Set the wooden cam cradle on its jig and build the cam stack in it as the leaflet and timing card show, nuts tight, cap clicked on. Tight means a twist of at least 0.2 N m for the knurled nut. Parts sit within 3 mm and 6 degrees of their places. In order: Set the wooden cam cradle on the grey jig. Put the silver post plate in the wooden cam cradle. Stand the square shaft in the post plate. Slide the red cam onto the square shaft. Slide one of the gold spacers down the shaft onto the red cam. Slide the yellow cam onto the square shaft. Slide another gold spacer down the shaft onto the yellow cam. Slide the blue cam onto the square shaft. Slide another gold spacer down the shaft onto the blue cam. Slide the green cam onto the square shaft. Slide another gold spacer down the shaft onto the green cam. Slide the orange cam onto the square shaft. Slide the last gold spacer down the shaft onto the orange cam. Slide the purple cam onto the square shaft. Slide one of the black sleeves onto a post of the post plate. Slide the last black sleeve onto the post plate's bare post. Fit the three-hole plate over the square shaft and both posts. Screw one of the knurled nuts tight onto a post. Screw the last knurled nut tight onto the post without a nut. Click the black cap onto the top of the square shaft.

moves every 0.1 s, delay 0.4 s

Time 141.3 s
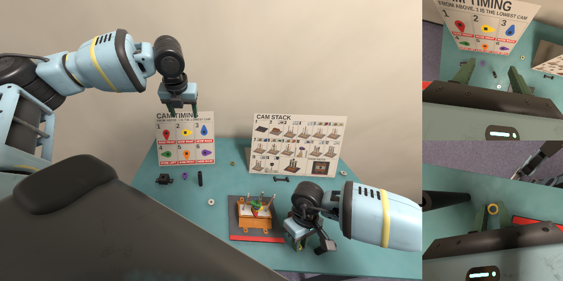C541 R574647283511594468406500466022e615560251 L474569366501594534600501496070e400526325

R493461509500506500500e500477502
R489454512500507500500
R485450516500508500500
R482448519500510500500
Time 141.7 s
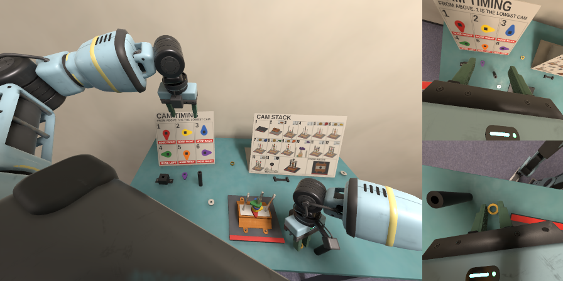C541 R573640284511594468405500468022e617555251 L474569366501594534600501496070e400526325

R479450524500510500500
R475455529500510500500
R469465535500510500500e469483526
R465474539500509500500
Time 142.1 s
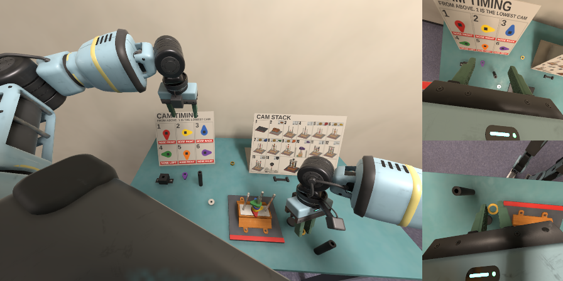C541 R568619290507594467402500479022e614545254 L474570367501594534600501496070e400526325

R467486537500508500500
R472496531501507500500
R481502521501505500500
R490503512501503500500
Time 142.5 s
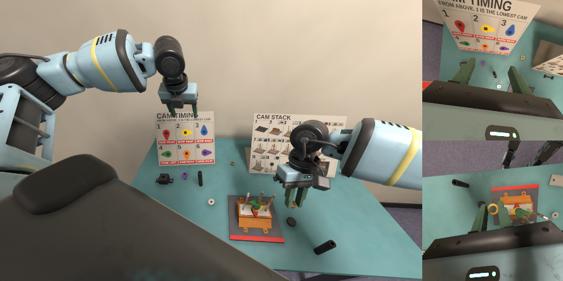C541 R556601304502594467400500495022e602538265 L474569367501594534600501496070e400526325

R496502506
R499501502
hold
hold
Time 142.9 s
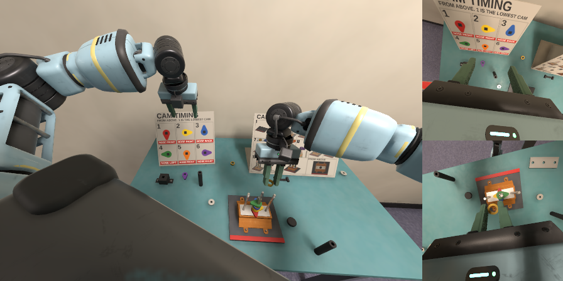C541 R545599315499594467400500504022e591539271 L474569367501594534600501496070e400526325

R497501493
R493501486
R491502483
R491503483
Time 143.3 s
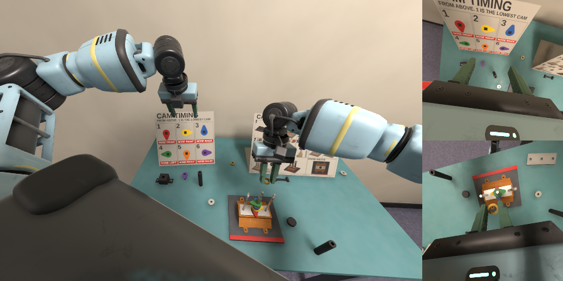C541 R544599316498595468400500505022e590539272 L474569367501594534600501496070e400526325

R494508489
R497513496499500499500
R500518499e498506502
R500520500500500500500e499507501
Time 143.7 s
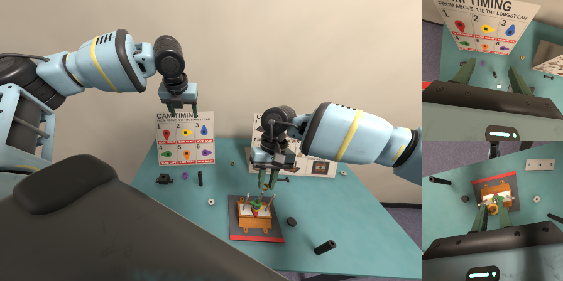C541 R541601309499595468400500504022e593539270 L474569367501594534600501496070e400526325

R500518500
R500515500
R499512500
R500507500
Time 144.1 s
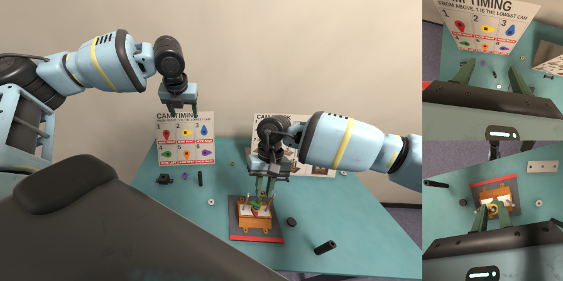C541 R540608308499594467400501504022e593542271 L474569367501594534600501496070e400526325

hold
R500501500
hold
hold
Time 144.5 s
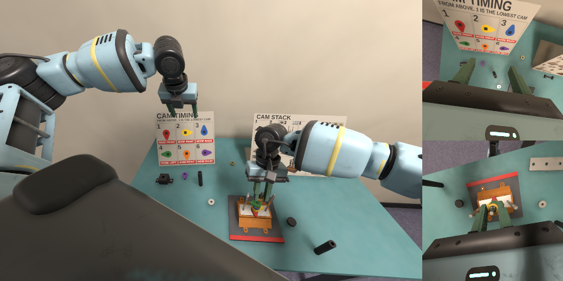C541 R540613308499594467400501504022e592545271 L474569367501594534600501496070e400526325

R500503500
R500507500
R500513500
R500516500
R500514500
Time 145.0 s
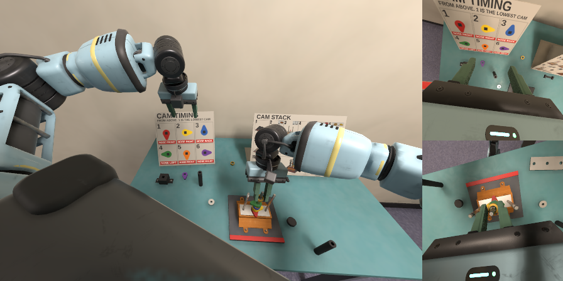C541 R540614308499594467400501504022e592545271 L474569367501594534600501496070e400526325

R500509500
R500505500
hold
hold
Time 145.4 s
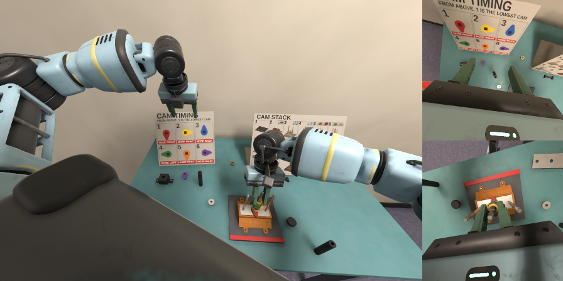C541 R540620308499594467400501504022e592549272 L474569367501594534600501496070e400526325

hold
R500501500500500500514 L498500497500496500500
R500500500500500500513 L495500492500490500500
R500495501 L489502485500482500500
R501487502501501500503 L484506478500473499503
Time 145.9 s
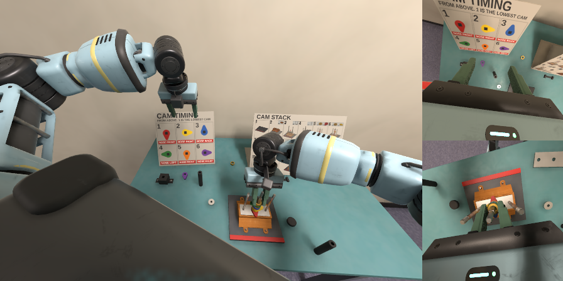C541 R540621309499594467400501504022e591550272 L474569367501594534600501496070e400526325

R502477502502501500500 L480514471500464499500e496499497
R504469501502502500503 L478521466500457500500e498500499
R510459499504503499500 L478527465499454500495e500504501
R518453496505503499505 L480531467499453500494e499507502
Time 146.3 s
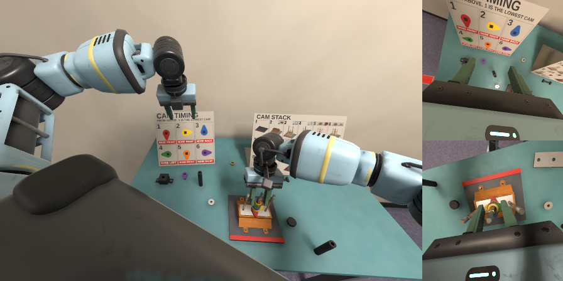C541 R540619309499594467400500505036e592548271 L470570362494594534599500516070e399527324

R528452493505504500500 L481533468499452500500
R536456490504504500504e530472472 L482535469499452500500
R542462488504504499500e531476468 L484537470499453500500
R547466487505504499504e532481464 L486537472500453500500
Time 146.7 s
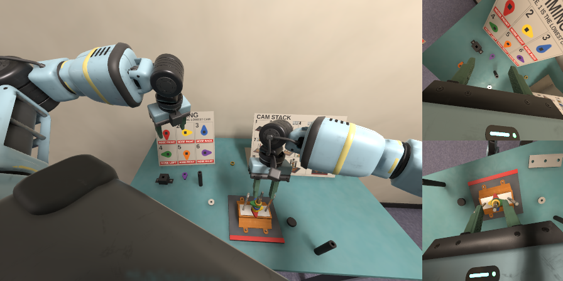C541 R543604308499596472400501508046e598537267 L461580347476594524569499573067e398528324

R550472485505504499500e533487460 L487538473500453500500
R552477484505504499504e530492459 L489539474500453500503
R554481484505504499500e527495458 L490540477500453499500
R555483484505504499504e524498458 L491540478500452499494
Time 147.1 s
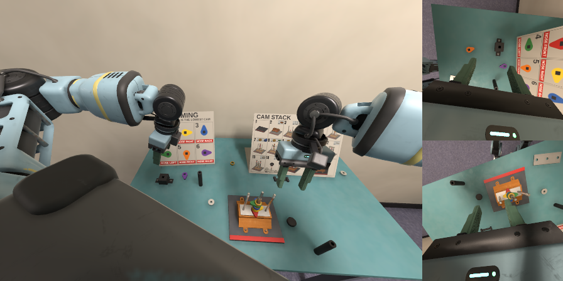C541 R560585304498598480401501514054e612527253 L453596334466594501503500600067e395535324

R555488483504504499500e522502459 L492542479499452500500
R555490483505504498505e519503459 L494542482500453500500
R557493483505504498500e516506460 L495542484500454499500
R556494484505504498500e512507463 L496540485500455499500
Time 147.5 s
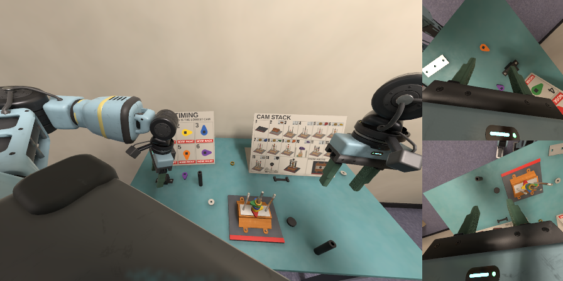C541 R584575297498599489402500521062e625525234 L448613323474594478436500577070e388543320

R548498486504503499500e509507470 L497535488500461500500
R539501488503503499503e506506477 L497529492500469500500
R527503493 L498520495500479499503
R515501496501501499500 L499511498501488499500
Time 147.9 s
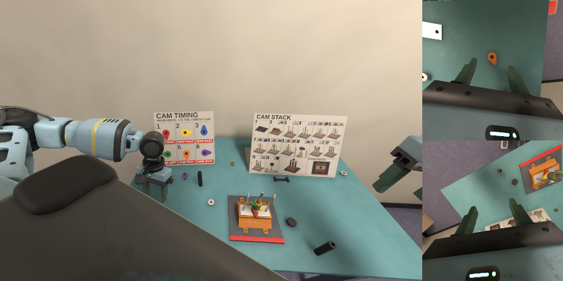C541 R608571289499600497404500526067e632527216 L445632314495594466401500516064e380550312

R507503498 L499506499501494500496
hold
hold
L500500500
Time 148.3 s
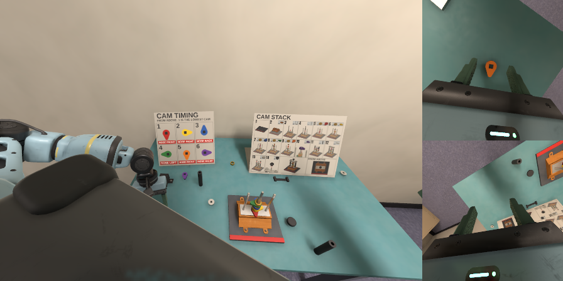C541 R624571285500600501405500530070e634530209 L445643311509594467403500474067e377552308

R500500500
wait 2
L501506500499501500481
L501511501499502500477e505506506
L501511501
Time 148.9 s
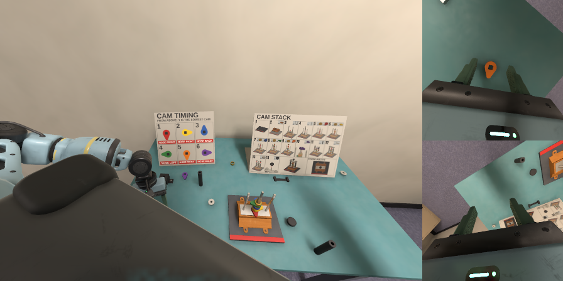C541 R625571284501600501405500530070e634530208 L444644311510594468404500471063e376552308

L500509500
L501504501
hold
hold
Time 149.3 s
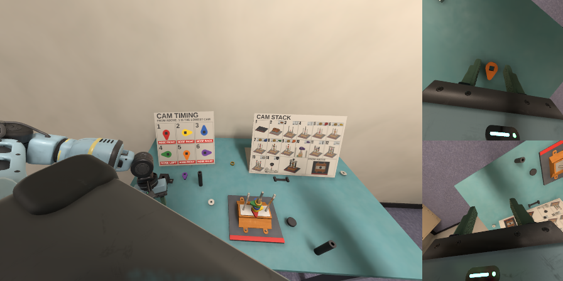C541 R624571284500600500405500530070e634530208 L444647310509594466404500473040e378554309

L500500500500500500483
hold
hold
L500500500500500500495
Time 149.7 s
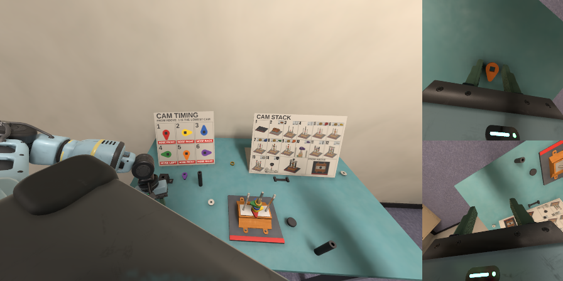C541 R625571284500600501405500530070e634530208 L445648311509594467404500473040e378554310

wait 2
L500495500500501500500
L501489499500503500500
L506482499500510500500
L512477498500518500500
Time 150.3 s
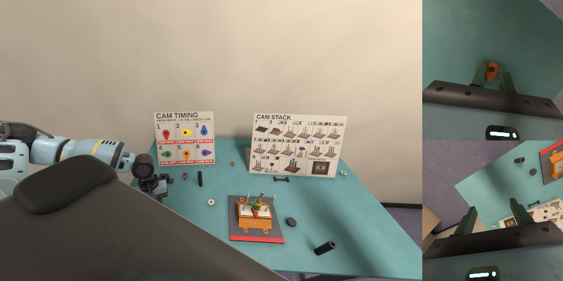C541 R625571284500600501405500530070e634530208 L445648310509594467404500473026e378554310

L520473497500528501500
L526471497500537501500
L532469497500544500500e545490538
L537469496499548500500e557486541
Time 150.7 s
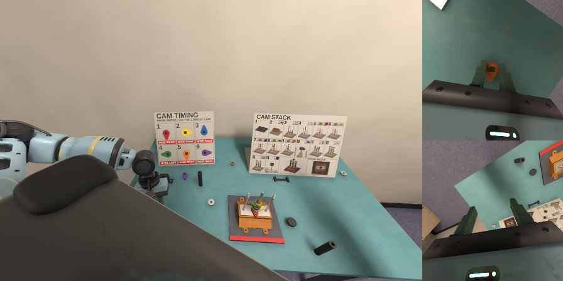C541 R625571284501600501405500530070e634530208 L448641310504594466401500488026e380553312

L540470497500549501500e565484538
L541472498500549501500e568484531
L543473499500549500500e568483523
L544475498500549500500e569483516
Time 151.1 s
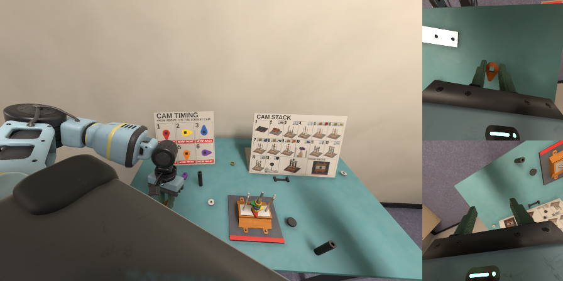C541 R625571284501600501405500530070e634530208 L461628309483594470413500550026e399549327

L546477498500549500500e567484509
L548478499500549500500e563484502
L549481499500549500500e558486497
L551483499500549500500e553487493
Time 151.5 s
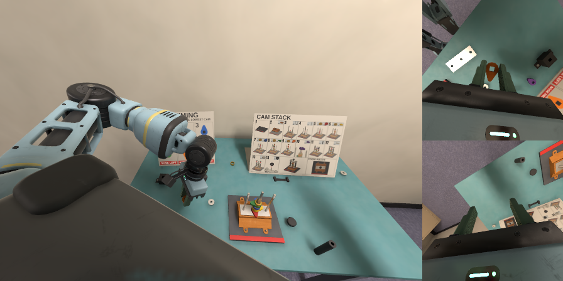C541 R625571284500600500405500530070e634530208 L480616308467594490472500596026e429541338

L552485498500549500500e547489490
L554486498500549499500e541490488
L554490497500549499500e535492488
L554493497500548500500e531495488
